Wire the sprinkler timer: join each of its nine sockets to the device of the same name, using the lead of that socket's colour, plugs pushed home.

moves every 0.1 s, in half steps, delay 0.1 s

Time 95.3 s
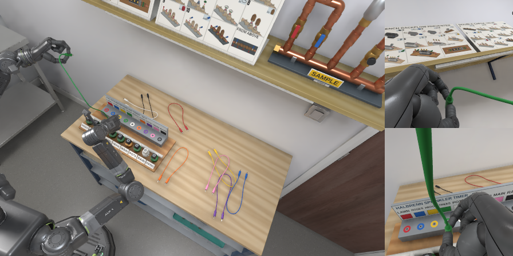C555 R416742422460572556582500557002t517535606i519557608m507545563r490543556l478542551e453760335 L387662446586547519465582454002t518466607i519444609m507455562r490457556l478458551e294712388

R521516546499522498500 L466570564476500510500
R522514547499522498500 L469570559476500510500
R522514547499522498500 L470570550476498510500
R522512547499522498500 L474576530474498511500
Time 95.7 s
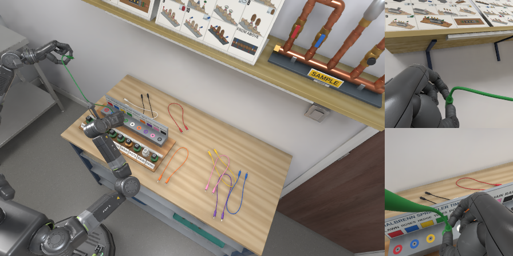C555 R421746433471573561590499544002t517535606i519557608m507545563r490543556l478542551e449759339 L380678460583555510460570441002t518466607i519444609m507455562r490457556l478458551e295716390

R519512546499522498500 L480580509472496511500
R519514544501522497500e472486524 L484588489470494512500e447536511
R518520541501522497500 L489592472468494513500e437538506
R516528530499524498500 L492596463468494513500e438534504
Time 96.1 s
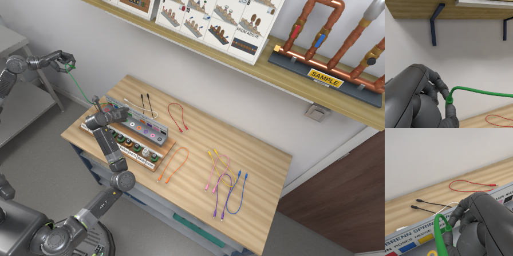C555 R425750443481574565596498529002t517535606i519557608m507545563r490543556l478542551e443757344 L376696461578563500457553427002t518466607i519444609m507455562r490457556l478458551e289722392

R509532522500522500500 L493592460468494513500t501489495i503515490e450528502
R506540511500520500500 L493596460468492513500e453524499
R503544503500516500500 L493594460468490513500
R502544499500512500500 L495596460467490515500
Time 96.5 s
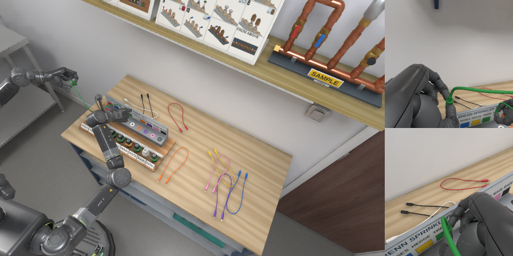C555 R428757448492574566599498515002t517535606i519557608m507545563r490543556l478542551e438757347 L374717453573568490458532415002t518467607i519445609m507455562r490457556l478458551e277728393

R499540498500508500500 L495594460469490514500
R499534498 L494588464472490511500
R501530496500502500500 L494584468476490510500e478516497
R501526496 L496572476482492508500e487510498
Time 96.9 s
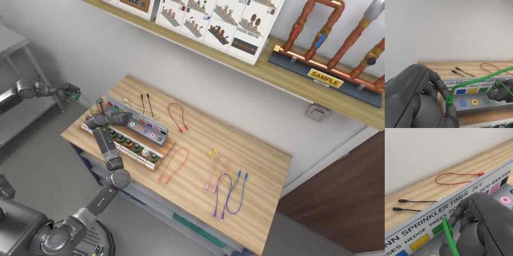C555 R428766448495574567599498510002t517535606i519557608m507545563r490543556l478542551e436762347 L373736445568571480463509407002t518467607i519445609m507455562r490457556l478458551e269733392

R501522497 L498556482487494506500
R501514497 L501534489493496504500
R501510497 L500522494
R501502497
